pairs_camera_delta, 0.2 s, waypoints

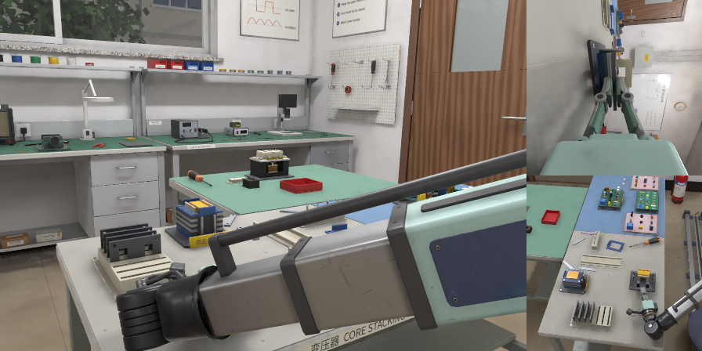R 11 166 705, 68 -4 73, 9 -99 -14, 6. Base. Camera 343, 2 -98 -19

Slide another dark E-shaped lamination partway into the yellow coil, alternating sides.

position x=-1 y=+2 z=+1 rotation rx=-0.3 ry=+0.1 rz=-0.4 grip=-6 | base forward=+0 left=+0 turn_left=+0.0
